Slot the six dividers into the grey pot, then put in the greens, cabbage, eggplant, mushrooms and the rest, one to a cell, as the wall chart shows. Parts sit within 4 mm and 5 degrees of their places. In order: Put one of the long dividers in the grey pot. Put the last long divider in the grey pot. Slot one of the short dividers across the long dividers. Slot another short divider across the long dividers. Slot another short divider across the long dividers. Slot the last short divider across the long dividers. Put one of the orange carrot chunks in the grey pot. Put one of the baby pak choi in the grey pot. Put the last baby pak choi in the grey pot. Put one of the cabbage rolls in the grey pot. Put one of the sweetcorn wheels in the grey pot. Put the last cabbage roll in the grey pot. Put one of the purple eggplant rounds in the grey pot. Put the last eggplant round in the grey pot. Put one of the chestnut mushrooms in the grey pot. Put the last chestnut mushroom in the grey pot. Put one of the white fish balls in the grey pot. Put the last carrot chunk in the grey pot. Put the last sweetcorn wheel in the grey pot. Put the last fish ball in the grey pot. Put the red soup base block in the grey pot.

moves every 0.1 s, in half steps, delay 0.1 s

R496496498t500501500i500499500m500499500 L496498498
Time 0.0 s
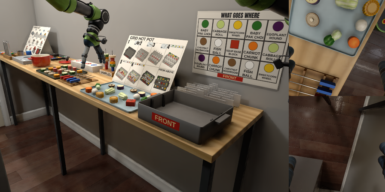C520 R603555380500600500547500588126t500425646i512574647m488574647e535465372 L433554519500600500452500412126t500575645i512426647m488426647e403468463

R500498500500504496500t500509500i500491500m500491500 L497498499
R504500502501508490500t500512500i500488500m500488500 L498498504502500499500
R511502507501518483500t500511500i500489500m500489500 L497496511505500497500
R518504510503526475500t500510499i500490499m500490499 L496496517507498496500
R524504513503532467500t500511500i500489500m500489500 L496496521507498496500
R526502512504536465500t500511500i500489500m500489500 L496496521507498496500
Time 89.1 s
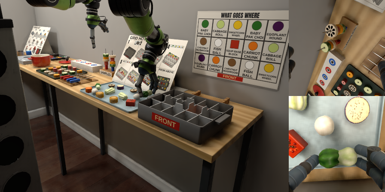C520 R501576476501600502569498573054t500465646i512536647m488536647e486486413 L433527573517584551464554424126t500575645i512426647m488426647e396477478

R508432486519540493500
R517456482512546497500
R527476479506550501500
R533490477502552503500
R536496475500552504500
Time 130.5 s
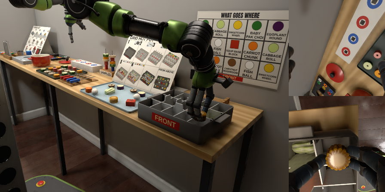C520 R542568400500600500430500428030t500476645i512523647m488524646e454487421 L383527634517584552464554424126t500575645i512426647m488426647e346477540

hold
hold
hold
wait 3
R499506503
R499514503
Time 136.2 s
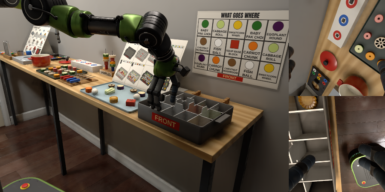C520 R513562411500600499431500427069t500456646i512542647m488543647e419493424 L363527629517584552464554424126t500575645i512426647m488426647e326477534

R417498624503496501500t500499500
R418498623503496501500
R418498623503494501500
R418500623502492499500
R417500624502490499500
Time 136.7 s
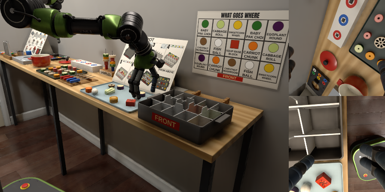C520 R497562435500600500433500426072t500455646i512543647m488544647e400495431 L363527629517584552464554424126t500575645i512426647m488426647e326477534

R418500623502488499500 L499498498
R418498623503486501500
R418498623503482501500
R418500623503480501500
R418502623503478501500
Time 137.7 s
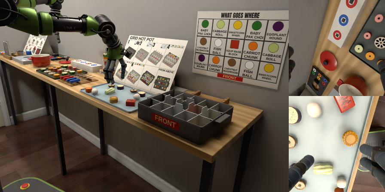C520 R466564485500600499451500413072t500455646i512543647m488544647e387493421 L363527629517584552464554424126t500575645i512426647m488426647e326477534

R438554594503494501500
R450546575
R468530548
hold
hold
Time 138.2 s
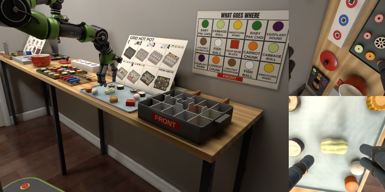C520 R454573503500600500455500411072t500455646i512543647m488544647e394494422 L363527629517584552464554424126t500575645i512426647m488426647e326477534

hold
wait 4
R501500497
hold
hold
hold
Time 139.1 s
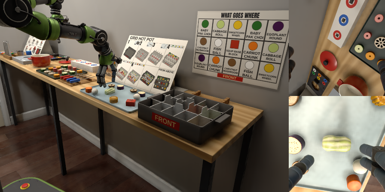C520 R454574504500600500455500411072t500455646i512543647m488544647e394494422 L363527629517584552464554424126t500575645i512426647m488426647e326477534

R501520497
R503540498
R503554498
R503554498499500498500t500504500i500496500m500496500
R501540497t500511500i500489500m500489500
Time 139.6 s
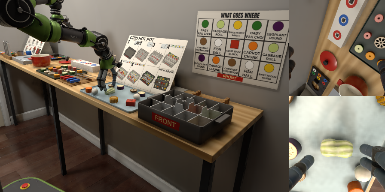C520 R454580503500600500455500411072t500455646i512543647m488544647e395494423 L363527629517584552464554424126t500575645i512426647m488426647e326477534

R501526497t500503500i500498500m500497500
Rt500502500i500498500m500498500
R499504498t500501500i500499500m500499500
Rt500504500i500496500m500497500
Rt500503500i500497500
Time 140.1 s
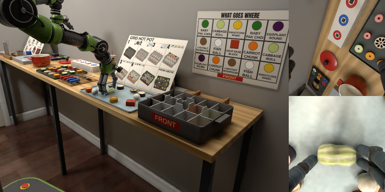C520 R454585503500600500455500411059t500461646i512538647m488538647e397495425 L363527629517584552464554424126t500575645i512426647m488426647e326477534

hold
Rt500503499i500497499m500498499
R499484498
R499458498m500498500
R511430491i500497500
R530414479500502500500t500502500
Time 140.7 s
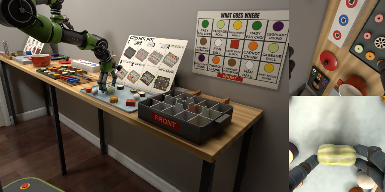C520 R454581503501600500455500411053t500464645i512536646m488534646e396495424 L363527629517584551464554424126t500575645i512426647m488426647e326477534

R556410465m500499500
R579416454
R599432444500504500500
R611452436500508500500
R619470434500512500500
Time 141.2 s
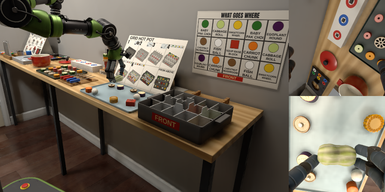C520 R467566496500600500453500412053t500464645i512536647m488533646e394494424 L362527629517584552464554424126t500575645i512426647m488426647e326477534

R621484430497514499500
R623492429497514499500
R622498427497512499500
R623498429500510500500
R623498429500508500500
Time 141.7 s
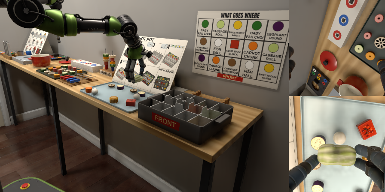C520 R491563483500600500446500416053t500464645i512536647m488533646e403495431 L363527629517584551464554424126t500575645i512426647m488426647e326477534

R623498429
R623498429
R623498429
R623496429
R623496429
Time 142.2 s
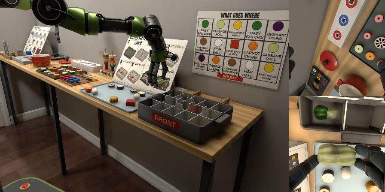C520 R516563469500600500444500417053t500464645i512536647m488533646e421493435 L363527629517584552464554424126t500575645i512426647m488426647e326477534

R620496428499498498500
R603506439
R573522455
R543528474
R518520487
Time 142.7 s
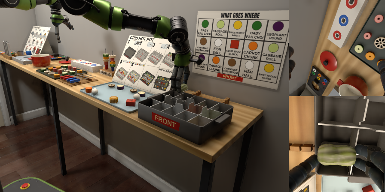C520 R537565458500600500444500417053t500464645i512536647m488533646e443485435 L363527629517584552464554424126t500575645i512426647m488426647e326477534

hold
hold
hold
hold
hold
hold
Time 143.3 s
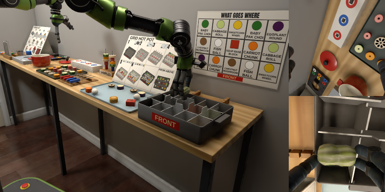C520 R539567457500600500444500417053t500464645i512536647m488533646e447483434 L363527629517584552464554424126t500575645i512426647m488426647e326477534

hold
R496496500
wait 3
R497498499
hold
R497500499
R497506499
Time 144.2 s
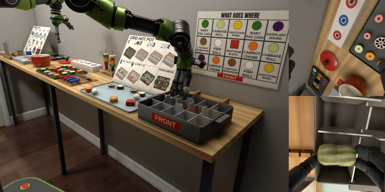C520 R538567457500600500444500417053t500464645i512536647m488533646e447483435 L363527629517584552464554424126t500575645i512426647m488426647e326477534

R499514498500498500500
Rt500501500i500499500
R499506498t500499500i500501500m500501500
Rt500498500i500502500m500503500
Rt500496500i500503500m500504500
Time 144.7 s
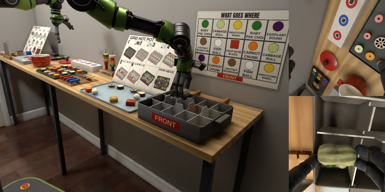C520 R538570457500600500445500416054t500464645i512537647m488533646e448482435 L363527629517584552464554424126t500575645i512426647m488426647e326477534

Rt500497500i500503500
Ri500501500m500503500
hold
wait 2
R490472506
R478450518t500504500i500496499m500496500
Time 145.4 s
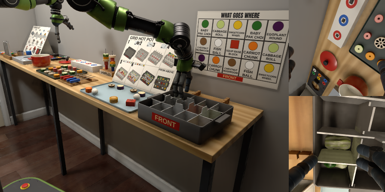C520 R538570457500600500445500417061t500461645i512539647m488538646e448482435 L363527629517584552464554424126t500575645i512426647m488426647e326477534

R451448542500498500500t500505500i500495499m500495500
R423464566i500495500
R401482584500496500500t500501500i500500501m500500501
R392492592t500503500i500498500m500498500
R390496596500496500500t500502500i500497500m500498500
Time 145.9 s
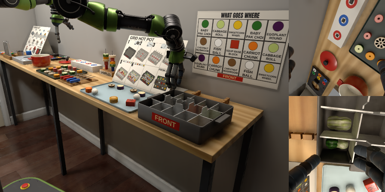C520 R529563465500600500446500416052t500465645i512534647m488534646e436488436 L363527629517584552464554424126t500575645i512426647m488426647e326477534

R390498596502496499500t500503500i500497500
R390498596503494501500t500501500i500498500
R389500594503494501500t500503500i500498500m500498500
R390498596501492502500t500500501i500499500m500499500
R390500596500490500500t500499500
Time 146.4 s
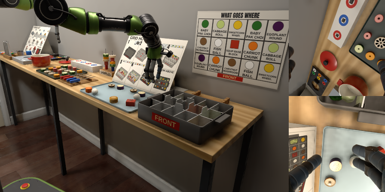C520 R508562484501600500449500414047t500468645i512532647m488532646e419493438 L363527629517584552464554424126t500575645i512426647m488426647e326477534

R390500596500486500500t500499500
R390506596500486500500
R393516594501486502500
R394528591503490501500
R397542589503492501500
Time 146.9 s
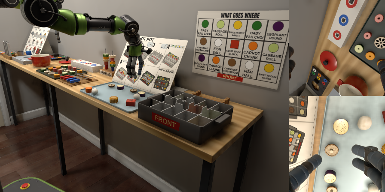C520 R486563504501600499456500410047t500468646i512531647m488531647e410494437 L363527629517584552464554424126t500575645i512426647m488426647e326477534

R403552583
R416550570
R434542557
R458526535
hold
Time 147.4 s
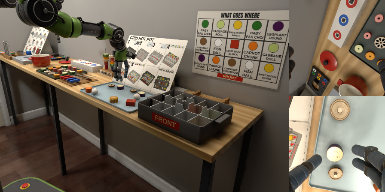C520 R469572519500600500459500409047t500468646i512531647m488531647e408494439 L363527629517584552464554424126t500575645i512426647m488426647e326477534

R491504505501498502500
hold
hold
R499498498500500500500
hold
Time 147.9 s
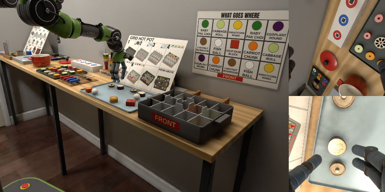C520 R466574522500600500460500409047t500468646i512531647m488531647e408494440 L363527629517584552464554424126t500575645i512426647m488426647e326477534

hold
hold
R502520496
R504538495
R505554497
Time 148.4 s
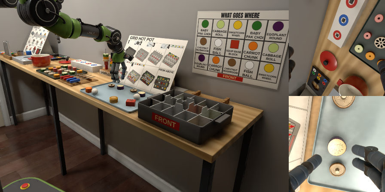C520 R466575522500600500459500409047t500468646i512531647m488531647e408494440 L363527629517584552464554424126t500575645i512426647m488426647e326477534

R503552498t500504500i500496500m500496500
R500540500t500505500i500495500m500495500
R499524498t500505500i500495500m500495500
Rt500505500i500495500m500495500
Rt500505500i500495500m500495500
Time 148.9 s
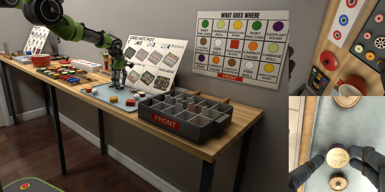C520 R467584522500600500459500409038t500472646i512527647m488527646e411494443 L363527629517584552464554424126t500575645i512426647m488426647e326477534

Rt500505500i500495500m500495500
Rt500501500i500499500m500495500
Rt500502499i500499499m500499499
Rt500506498i500496499m500497499
Rt500507498
hold
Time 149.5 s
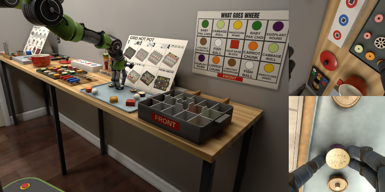C520 R467584522500600500459500409031t500475645i512524646m488524646e411494443 L363527629517584552464554424126t500575645i512426647m488426647e326477534

R501500497i500495499m500496499
Rt500505499
hold
hold
R499468498
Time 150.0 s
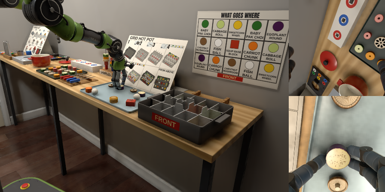C520 R467584522500600500459500409031t500476645i512524647m488524646e411494443 L363527629517584552464554424126t500575645i512426647m488426647e326477534

R502438492
R512412469500502500500
R524406440
R537410411500504500500
R546422392500506500500
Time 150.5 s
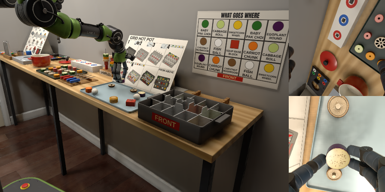C520 R469572517500600500459500409031t500476645i512524647m488524646e407494438 L363527629517584551464554424126t500575645i512426647m488426647e326477534

R553446376500510500500
R557468367500514500500
R556486362498518501500
R558494361497518499500
R560496360497520499500
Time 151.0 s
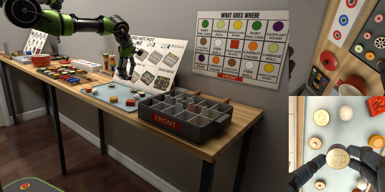C520 R480563492500600501451501413031t500476645i512524647m488524646e400495430 L363527629517584552464554424126t500575645i512426647m488426647e326477534

R560498360499520498500
R559500358499520498500
R559500358499520498500
R559500358498518501500
R561500359498518501500
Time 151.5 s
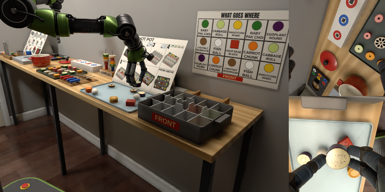C520 R491563465500600501440501420031t500476645i512524647m488524646e397495429 L363527629517584552464554424126t500575645i512426647m488426647e326477534

R561500359498518501500
R558504366497518499500
R544520396497514499500
R526536432
R511536465
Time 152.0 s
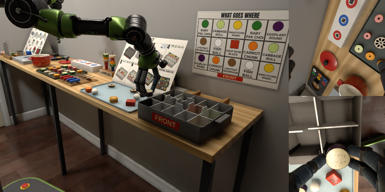C520 R503564440500600501431500427031t500476645i512524647m488524646e405495430 L363527629517584552464554424126t500575645i512426647m488426647e326477534

R505522485499502498500
hold
hold
hold
R498508501
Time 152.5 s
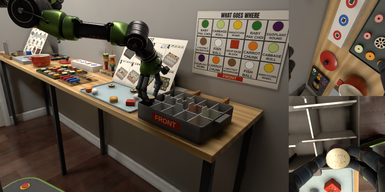C520 R504568437500600500431500428031t500476645i512524647m488524646e407495430 L363527629517584552464554424126t500575645i512426647m488426647e326477534

R498514504
R498520504
R498518501t500504499i500496499m500497499
Rt500501500i500499500m500499500
Rt500499500i500501500m500501500
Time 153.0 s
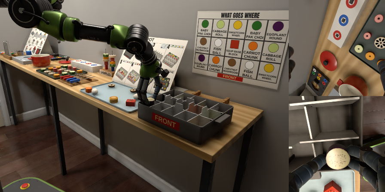C520 R504571438500600500431500428031t500476645i512524647m488524646e408495430 L363527629517584552464554424126t500575645i512426647m488426647e326477534

Rt500498500i500502500m500502500
R497500499t500497500i500503500m500504500
Ri500503500m500503500
Rt500498500i500502500
hold
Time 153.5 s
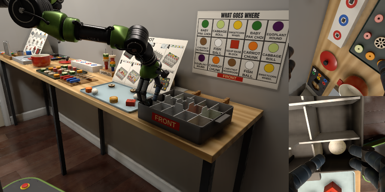C520 R504572438500600500431500428038t500472646i512527647m488527647e408495430 L363527629517584552464554424126t500575645i512426647m488426647e326477534

Rt500499500
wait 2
R499478498
R499458498
R499444498
R499446498
R497462499
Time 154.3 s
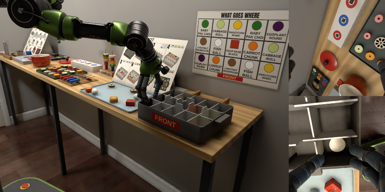C520 R504567438500600500431500428039t500471646i512528647m488528647e407495430 L363527629517584552464554424126t500575645i512426647m488426647e326477534

R499478498
hold
hold
hold
B500499500
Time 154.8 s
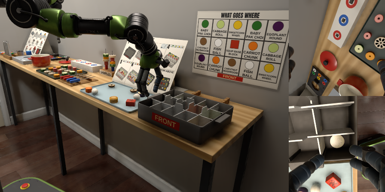C520 R504562438500600500431500428039t500471646i512528647m488528647e406495430 L363527629517584552464554424126t500575645i512426647m488426647e326477534

B498493500
B495482500
B491468500
B488456499
R508506490 B485447499
